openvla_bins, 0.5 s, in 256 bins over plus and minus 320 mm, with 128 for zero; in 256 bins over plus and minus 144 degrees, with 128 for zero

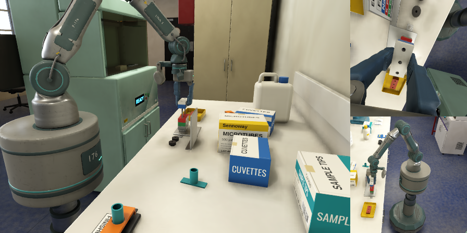R 21 -60 1085, 2 95 30, -97 -6 25, 33. Camera 399, -1 -95 -30

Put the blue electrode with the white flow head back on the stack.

128 133 130 128 128 128 67
